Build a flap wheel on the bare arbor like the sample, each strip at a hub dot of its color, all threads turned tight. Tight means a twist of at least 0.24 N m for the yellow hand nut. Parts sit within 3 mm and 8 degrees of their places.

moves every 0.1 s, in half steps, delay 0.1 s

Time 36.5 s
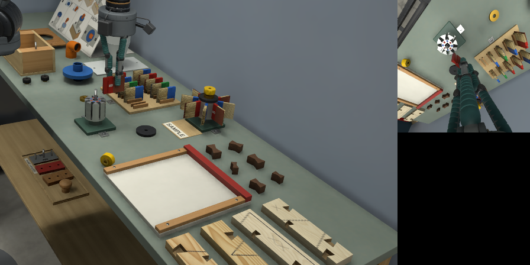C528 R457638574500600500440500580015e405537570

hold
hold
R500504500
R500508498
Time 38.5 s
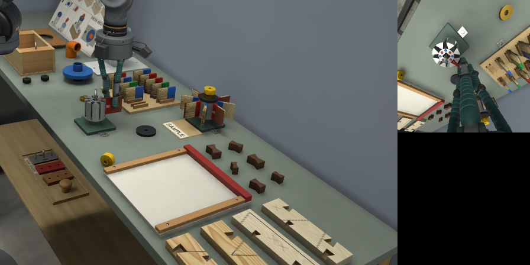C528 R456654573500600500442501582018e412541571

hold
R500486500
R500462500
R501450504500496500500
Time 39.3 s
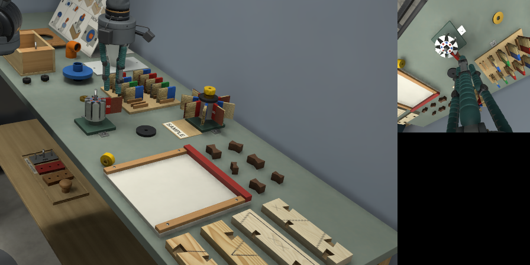C528 R457643576500600500431500573029e408538571

R513492535500410500500
R513496537500396502500
R513498539500390500500
R513498537502390500500
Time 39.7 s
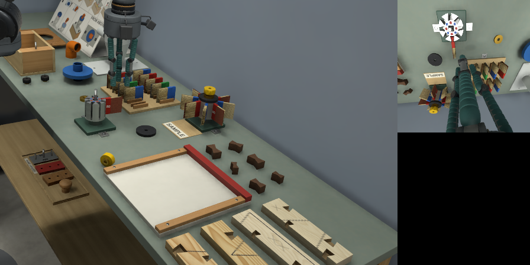C528 R460642583500600499401500513030e409539573

R513498537502390500500
R515500536500390500500
R513502537500390500500
R513500537500390502500
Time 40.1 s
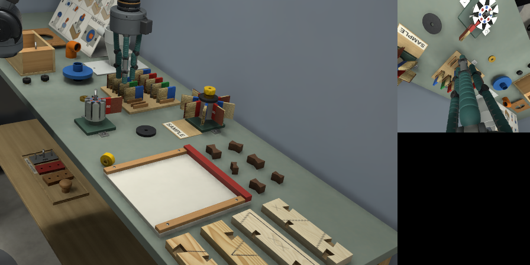C528 R463642591500600499423500436030e413540575

R513500537502390502500
R513502537502390500500
R513506537502390500500
R513512535500396500500
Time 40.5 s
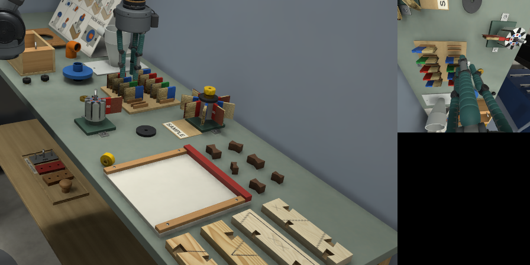C528 R465642599500600500494500400030e417542577

R510522529500410500500
R507528521502432500500
R504532512502456500500
R503526504500476500500
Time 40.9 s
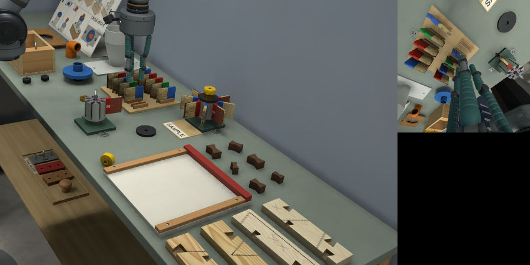C528 R467647605500600500552500414030e421545579

R500512502500490500500
hold
R500500500
hold
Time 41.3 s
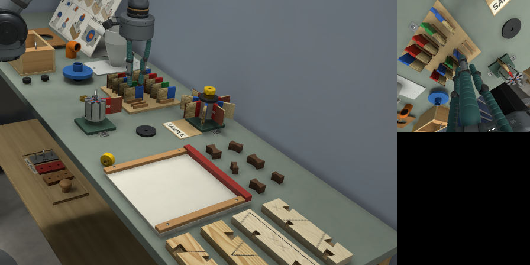C528 R467649605500600500558500419030e423546580

R500506500
R500514500
R498526500
R498540500
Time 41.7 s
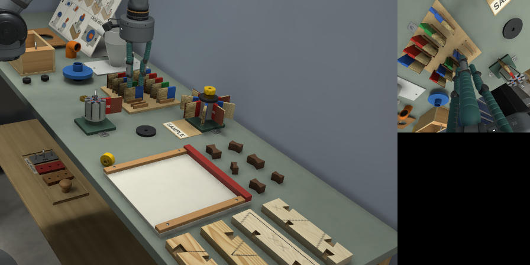C528 R467652605500600500558500418030e424546580

R500542500
R500530500
R500518500502500500479
hold
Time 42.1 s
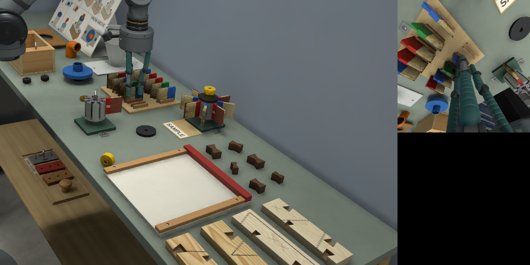C528 R467659605500600500558500418030e426549582

hold
R500500500
hold
hold
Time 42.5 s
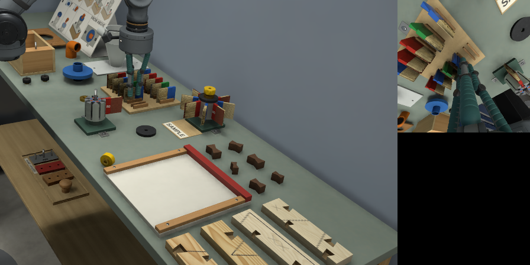C528 R467660605500600500558500418015e427549582

hold
hold
R500484500
R500464500500500500504
R500442500
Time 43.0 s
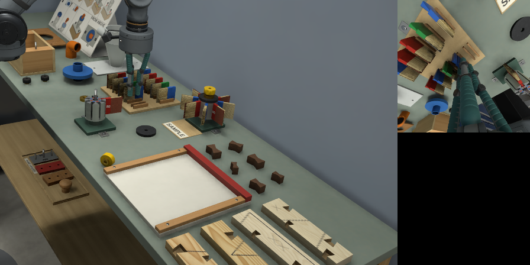C528 R467659605500600500558500418015e426549582

R500430498498502500500
R495436495498510500500
R493450491500522500500
R487464481500548500500
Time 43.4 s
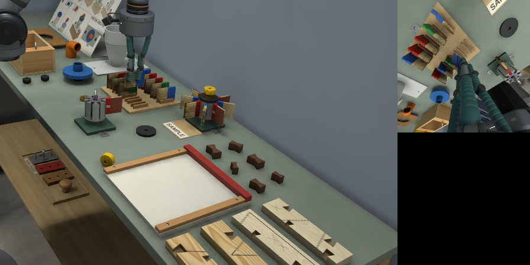C528 R467645605500600500555500417015e421544579

R480474472500572502500
R475484467500588502500
R473490465500598500500
R471494465498602500500
